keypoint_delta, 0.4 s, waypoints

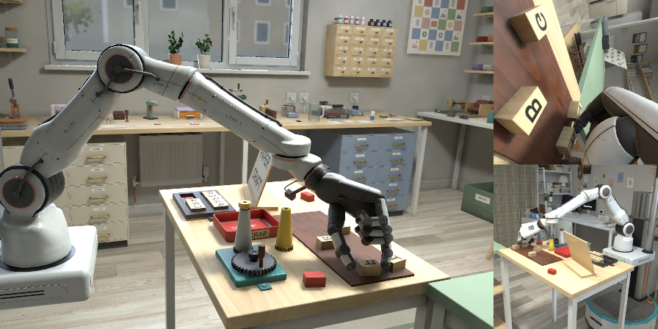R 265 400 818, 10 71 -70, 99 0 14, 32, tips 21 29 176, 21 104 178, 8 61 105, -14 57 94, -30 56 85. Camera 435, 1 24 97, 100 -3 0

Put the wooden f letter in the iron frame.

R505500500510501503488502500t500507500i500491500m500500500r500500499l500500499
